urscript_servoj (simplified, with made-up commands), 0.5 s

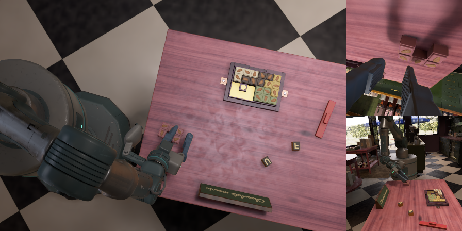R joints 11 45 126 -99 -49 11, 472 100 56, 14 74 -66, -98 17 -1, 33. Torso joints 249. Base. Camera 513 -49 1272, -5 16 -99, 96 28 -1
servoj([0.2003, 0.7827, 2.2000, -1.7196, -0.8613, 0.1870])
rq_move(163)
set_torso([0.249])
set_base([0.000, 0.000, 0.0000])

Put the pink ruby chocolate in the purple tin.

servoj([0.2345, 0.8081, 2.1670, -1.8339, -0.8772, 0.1902])
set_base([0.000, 0.000, -0.0001])
